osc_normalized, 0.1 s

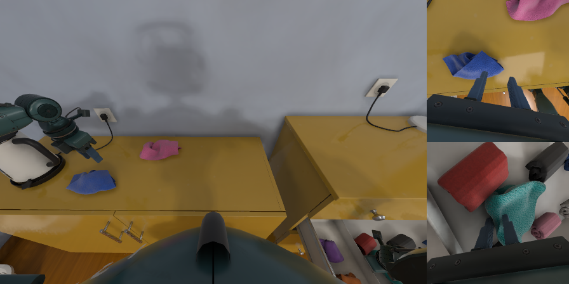R 188 -687 33, 0 -51 -86, 0 -86 51, 19. L 450 433 410, 9 -1 -100, -33 -94 -2, 40. Base. Head 0 43. Camera 112 0 798, 73 0 -68, 0 -100 0

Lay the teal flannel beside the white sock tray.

[-0.001, 0.010, 0.011, 0.000, 0.000, 0.000, 0.45, 0.000, 0.000, 0.000, 0.000, 0.000, 0.000, 0.27, 0.000, 0.000, 0.000, 0.000, 0.000]
